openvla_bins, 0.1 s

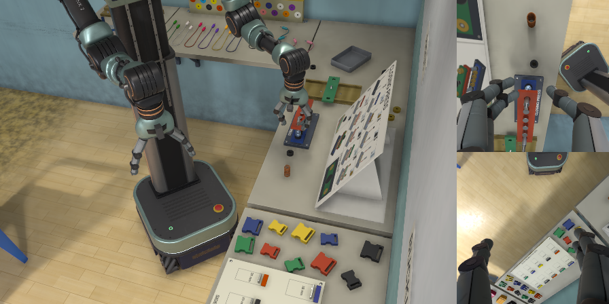R -164 17 1150, 7 73 68, 90 -35 27, 126, tips 0 -75 146, 12 74 147, -12 74 147. L 213 -97 1522, 8 72 69, -95 -16 27, 47, tips 0 31 146, 12 -37 147, -12 -30 147. Base. Camera 1102, -8 -73 -68

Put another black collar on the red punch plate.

128 128 128 128 128 128 255 128 128 128 128 128 128 128 128 128 127 140 135 128 131 133 89 128 128 128 128 130 128 128 128 128 128 128 128
